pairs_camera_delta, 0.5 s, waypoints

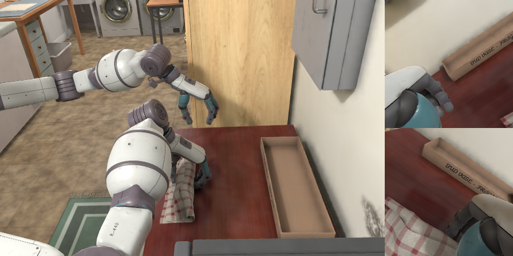R -14 157 1008, -6 84 54, 100 8 -2, 46, tips 21 19 154, 30 86 155, 6 85 155. L 24 -31 1154, 14 84 53, -99 6 15, 48, tips 21 -24 153, 30 -92 155, 6 -93 155. Base. Camera 703, -6 -84 -54

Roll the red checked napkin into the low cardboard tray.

R: position x=+0 y=+0 z=+0 rotation rx=-0.4 ry=-0.2 rz=+0.1 grip=-16 thumb thumb_x=+1 thumb_y=+24 thumb_z=-4 index index_x=-1 index_y=-15 index_z=-3 middle middle_x=+0 middle_y=-8 middle_z=-3 | L: rotation rx=-0.1 ry=-0.1 rz=+0.0 thumb thumb_x=+0 thumb_y=+0 thumb_z=+0 index index_x=+0 index_y=+1 index_z=+0 middle middle_x=+0 middle_y=+0 middle_z=+0 | base forward=+1 left=+0 turn_left=+0.0
